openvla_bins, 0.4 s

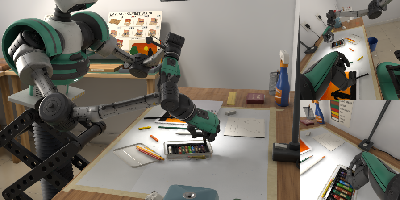R 166 116 1136, 6 74 67, 100 -8 0, 0, tips 18 37 106, 19 53 107, 6 45 63, -10 43 56, -22 41 51. L 36 -33 1436, -29 92 25, -8 -29 95, 8, tips 18 -30 106, 18 -64 108, 7 -43 74, -10 -41 64, -21 -39 59. Base. Camera 484, -5 -96 -28

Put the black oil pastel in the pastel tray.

129 131 131 128 127 128 0 128 128 128 128 128 128 128 128 128 128 128 128 128 128 128 128 127 128 128 128 128 23 128 128 128 128 128 128 128 128 128 128 129 129 128 128 128 128 128 128
